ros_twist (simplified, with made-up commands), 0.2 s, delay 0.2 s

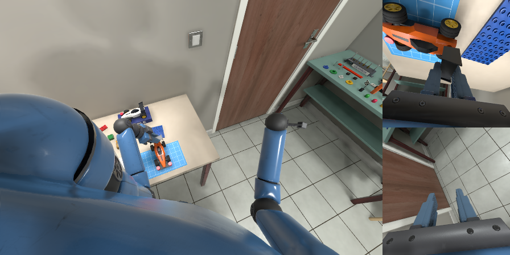R 661 -196 210, 61 -30 -73, -77 -44 -46, 39. L 392 379 94, 38 -34 -86, 65 76 -1, 24. Base. Camera 94 29 837, 50 23 -83, 41 -91 0

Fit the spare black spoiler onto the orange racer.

right_twist: {linear: {x: 0.000, y: 0.000, z: 0.000}, angular: {x: 0.00, y: 0.00, z: 0.00}}
right_gripper: {position: 0.038}
left_twist: {linear: {x: 0.000, y: 0.000, z: 0.000}, angular: {x: 0.00, y: 0.00, z: 0.00}}
left_gripper: {position: 0.001}
cmd_vel: {linear: {x: 0.000, y: 0.000}, angular: {z: 0.00}}
